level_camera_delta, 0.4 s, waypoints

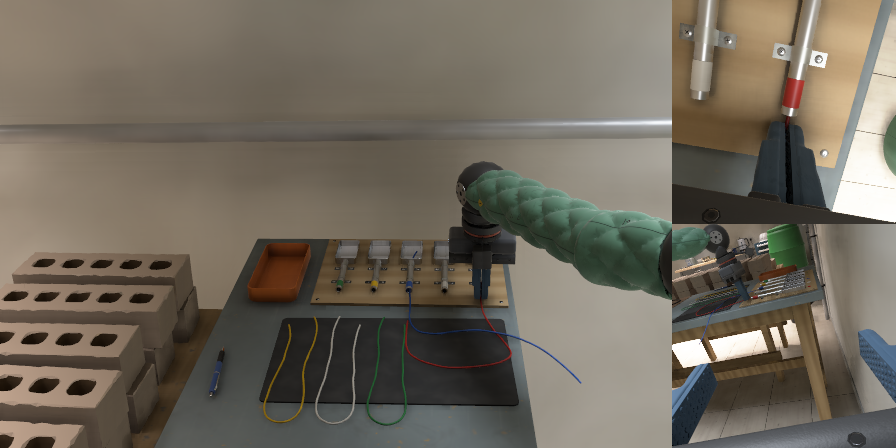R 844 613 1469, -100 7 2, 2 3 100, 110. L 224 701 1327, 2 99 15, 99 0 -15, 2. Camera 1544, -2 39 92, 100 5 0

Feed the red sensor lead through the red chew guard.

R500500500500500500500 L501500504500499500520
